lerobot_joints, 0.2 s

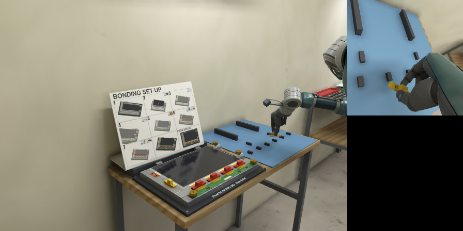R joints -49 14 37 139 0 -91 77, 144 -443 87, 0 1 -100, -3 -100 -1, 0, tips 15 36 124, 16 58 125, 7 45 63, -10 42 56, -22 42 51. Torso joints 783. Base. Camera 693 796 565, -5 -95 -30, -100 5 1
{"j1.pos": -48.8, "j2.pos": 14.1, "j3.pos": 37.2, "j4.pos": 138.7, "j5.pos": -0.1, "j6.pos": -91.0, "j7.pos": 76.9, "grip.pos": 0, "thumb_x.pos": 15.3, "thumb_y.pos": 36.5, "thumb_z.pos": 123.8, "index_x.pos": 15.9, "index_y.pos": 58.4, "index_z.pos": 124.6, "middle_x.pos": 6.6, "middle_y.pos": 45.2, "middle_z.pos": 63.0, "ring_x.pos": -10.0, "ring_y.pos": 41.9, "ring_z.pos": 56.3, "little_x.pos": -21.9, "little_y.pos": 41.7, "little_z.pos": 51.2, "t1.pos": 783.3, "forward.pos": 0.0, "left.pos": 0.0, "turn_left.pos": 0.0}

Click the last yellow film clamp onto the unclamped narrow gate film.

{"j1.pos": -45.2, "j2.pos": 19.1, "j3.pos": 29.8, "j4.pos": 139.4, "j5.pos": -1.6, "j6.pos": -90.7, "j7.pos": 73.6, "grip.pos": 0, "thumb_x.pos": 16.9, "thumb_y.pos": 49.3, "thumb_z.pos": 119.5, "index_x.pos": 17.7, "index_y.pos": 46.4, "index_z.pos": 120.3, "middle_x.pos": 6.6, "middle_y.pos": 44.7, "middle_z.pos": 63.0, "ring_x.pos": -10.4, "ring_y.pos": 41.4, "ring_z.pos": 56.8, "little_x.pos": -21.5, "little_y.pos": 41.8, "little_z.pos": 51.3, "t1.pos": 783.7, "forward.pos": 0.0, "left.pos": 0.0, "turn_left.pos": 0.0}
